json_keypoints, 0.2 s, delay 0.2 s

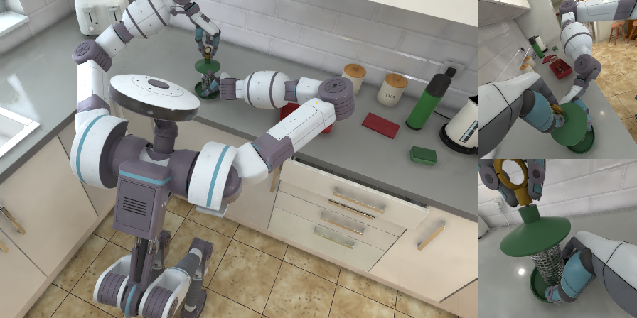R 719 44 936, 15 67 -73, 98 -22 0, 46, tips 23 12 153, 22 103 154, 8 54 92. L 728 57 1118, -12 -3 -99, -5 100 -2, 2, tips 23 -43 153, 24 -75 155, 9 -56 78. Camera -503 -380 1958, 63 13 -76, 27 -96 6
{"right": {"points": [700.5, -36.3, 1023.6, 686.6, 51.4, 936.3, 751.0, 36.7, 936.3], "thumb": [22.7, 12.1, 153.1], "index": [21.8, 103.1, 154.3], "middle": [8.0, 54.0, 92.4]}, "left": {"points": [741.7, 60.9, 1237.2, 727.3, 68.5, 1117.8, 728.3, 46.1, 1118.3], "thumb": [22.6, -42.7, 152.8], "index": [24.1, -74.6, 154.6], "middle": [8.8, -56.3, 78.2]}}

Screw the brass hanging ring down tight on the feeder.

{"right": {"points": [700.8, -35.9, 1020.8, 687.0, 51.6, 933.3, 751.4, 36.8, 933.3], "thumb": [19.7, 12.1, 153.1], "index": [20.9, 104.0, 154.0], "middle": [8.0, 54.1, 92.5]}, "left": {"points": [741.8, 53.2, 1236.5, 731.0, 64.4, 1117.1, 725.4, 45.2, 1117.5], "thumb": [24.7, -58.8, 147.8], "index": [26.7, -57.3, 148.7]}}
